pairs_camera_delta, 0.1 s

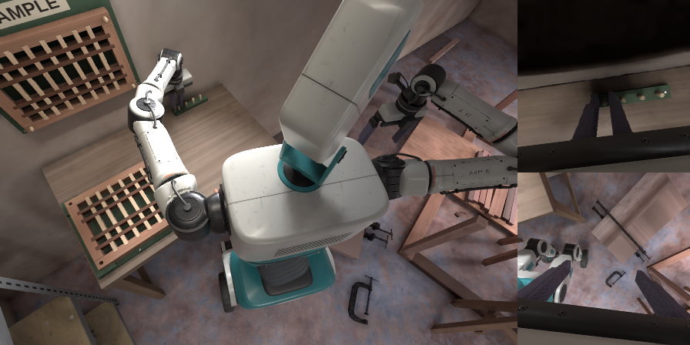R 391 -102 884, -9 47 88, 97 -17 19, 128. L -344 -288 1135, -20 35 92, 78 -51 36, 19. Base. Camera 1729, 9 -48 -87

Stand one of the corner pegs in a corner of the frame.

L: position x=+0 y=+0 z=+0 grip=-19 | base forward=+0 left=+0 turn_left=+0.0
